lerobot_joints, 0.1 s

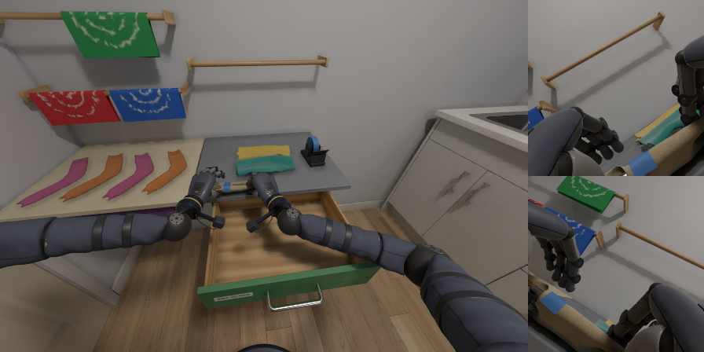R joints 53 28 -76 104 -30 -42 91, 610 51 831, 67 44 -59, 55 23 80, 4, tips 15 31 126, 20 51 126, 4 51 124, -13 47 121, -27 49 109. L joints 80 54 -107 119 -27 -57 113, 605 155 842, 74 -19 -64, -63 11 -77, 36, tips 15 -22 125, 21 -73 126, 4 -73 125, -13 -73 121, -27 -75 109. Torso joints 534. Base. Head 0 39. Camera 136 0 1257, 78 0 -63, 0 -100 0
{"right_j1.pos": 52.8, "right_j2.pos": 27.6, "right_j3.pos": -75.8, "right_j4.pos": 103.9, "right_j5.pos": -30.0, "right_j6.pos": -41.8, "right_j7.pos": 91.0, "right_grip.pos": 5, "right_thumb_x.pos": 15.0, "right_thumb_y.pos": 31.4, "right_thumb_z.pos": 125.5, "right_index_x.pos": 20.5, "right_index_y.pos": 50.9, "right_index_z.pos": 125.7, "right_middle_x.pos": 4.0, "right_middle_y.pos": 50.7, "right_middle_z.pos": 124.2, "right_ring_x.pos": -12.9, "right_ring_y.pos": 47.2, "right_ring_z.pos": 121.4, "right_little_x.pos": -27.2, "right_little_y.pos": 49.1, "right_little_z.pos": 109.1, "left_j1.pos": 79.8, "left_j2.pos": 54.5, "left_j3.pos": -107.0, "left_j4.pos": 119.2, "left_j5.pos": -27.4, "left_j6.pos": -57.0, "left_j7.pos": 112.9, "left_grip.pos": 37, "left_thumb_x.pos": 14.6, "left_thumb_y.pos": -21.8, "left_thumb_z.pos": 124.7, "left_index_x.pos": 20.8, "left_index_y.pos": -72.6, "left_index_z.pos": 125.5, "left_middle_x.pos": 3.6, "left_middle_y.pos": -72.7, "left_middle_z.pos": 125.0, "left_ring_x.pos": -12.7, "left_ring_y.pos": -73.1, "left_ring_z.pos": 121.4, "left_little_x.pos": -27.4, "left_little_y.pos": -75.2, "left_little_z.pos": 109.2, "t1.pos": 534.1, "forward.pos": 0.0, "left.pos": 0.0, "turn_left.pos": 0.0, "pan.pos": 0.0, "tilt.pos": 39.0}

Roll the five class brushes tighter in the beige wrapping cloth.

{"right_j1.pos": 52.8, "right_j2.pos": 27.7, "right_j3.pos": -75.9, "right_j4.pos": 103.9, "right_j5.pos": -30.0, "right_j6.pos": -41.7, "right_j7.pos": 90.9, "right_grip.pos": 0, "right_thumb_x.pos": 15.2, "right_thumb_y.pos": 41.9, "right_thumb_z.pos": 123.0, "right_index_x.pos": 20.3, "right_index_y.pos": 47.2, "right_index_z.pos": 123.9, "right_middle_x.pos": 4.0, "right_middle_y.pos": 50.8, "right_middle_z.pos": 124.2, "right_ring_x.pos": -12.9, "right_ring_y.pos": 47.2, "right_ring_z.pos": 121.4, "right_little_x.pos": -27.2, "right_little_y.pos": 49.7, "right_little_z.pos": 109.1, "left_j1.pos": 79.7, "left_j2.pos": 55.5, "left_j3.pos": -107.1, "left_j4.pos": 120.6, "left_j5.pos": -27.0, "left_j6.pos": -57.3, "left_j7.pos": 112.3, "left_grip.pos": 36, "left_thumb_x.pos": 14.8, "left_thumb_y.pos": -23.5, "left_thumb_z.pos": 124.6, "left_index_x.pos": 20.7, "left_index_y.pos": -72.6, "left_index_z.pos": 125.5, "left_middle_x.pos": 3.6, "left_middle_y.pos": -72.7, "left_middle_z.pos": 124.9, "left_ring_x.pos": -12.7, "left_ring_y.pos": -73.2, "left_ring_z.pos": 121.4, "left_little_x.pos": -27.4, "left_little_y.pos": -75.2, "left_little_z.pos": 109.1, "t1.pos": 534.1, "forward.pos": -0.1, "left.pos": 0.0, "turn_left.pos": 0.0, "pan.pos": -0.1, "tilt.pos": 39.0}
